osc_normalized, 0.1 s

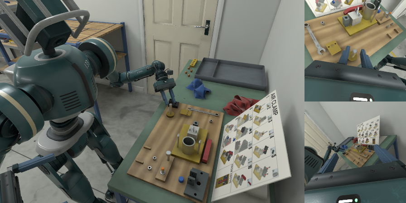R 293 -302 1149, 57 82 -7, 77 -57 -30, 110. L 368 331 954, 54 -54 -65, -71 -70 0, 32. Base. Camera 600 -424 1542, -33 73 -60, 92 39 -3

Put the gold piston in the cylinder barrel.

[0.000, 0.000, 0.000, 0.000, 0.000, 0.000, -1.00, 0.011, -0.005, -0.027, 0.000, 0.000, 0.000, 0.41, 0.000, 0.000, 0.000]
